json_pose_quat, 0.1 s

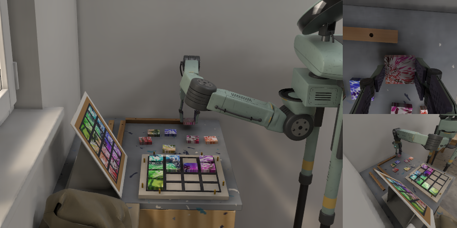R 585 -340 49, 0 -1 -100, -100 -7 0, 49. Base. Camera 707 1609 847, -2 -93 -37, -100 1 3
{"arm": {"position": [0.585, -0.340, 0.049], "rotation": [0.001, 0.731, -0.682, 0.003], "gripper": 0.049}, "base": [0.000, 0.000, 0.000]}

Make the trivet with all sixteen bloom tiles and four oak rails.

{"arm": {"position": [0.586, -0.307, 0.068], "rotation": [0.001, 0.731, -0.682, 0.002], "gripper": 0.040}}
